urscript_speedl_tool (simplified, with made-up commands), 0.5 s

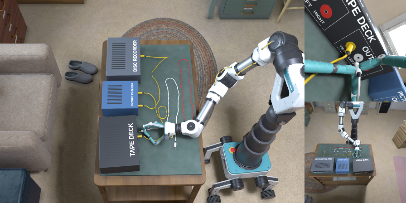R -29 1743 824, -96 26 6, -8 -48 87, 5, tips 0 -5 165, 13 7 167, -7 3 167. Base. Camera 1785, 2 86 50, 100 -2 0

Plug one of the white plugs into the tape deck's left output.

speedl(in_tool([0.008, 0.004, 0.016, -0.10, -0.02, 0.05]), a=5)
rq_move(255)
set_thumb([0.000, 0.000, 0.000])
set_index([0.000, 0.000, 0.000])
set_middle([0.000, 0.000, 0.000])
set_base([0.000, 0.000, 0.000])
